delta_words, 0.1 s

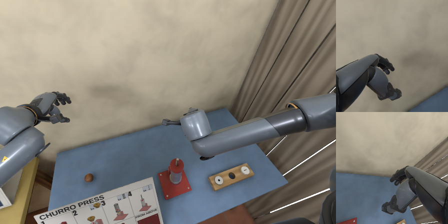R 94 517 394, 0 99 13, 32 -12 94, 67, tips 17 5 123, 27 88 125, 6 88 125, -13 40 67. L -386 423 397, 4 91 40, 26 38 -89, 58, tips 17 -10 124, 27 -83 125, 6 -84 125, -16 -84 121. Base. Camera 1696, 0 74 68, 100 0 0

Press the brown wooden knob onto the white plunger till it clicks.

R right 55 down 6 away 30 tipaway 8 ccw 3 tipright 1 open 1t500500500i500501500m500500500r500500500 L left 15 down 58 near 18 tipnear 6 cw 9 tipleft 8 open 1t500500500i500500500m500501500r500500500 B500500500
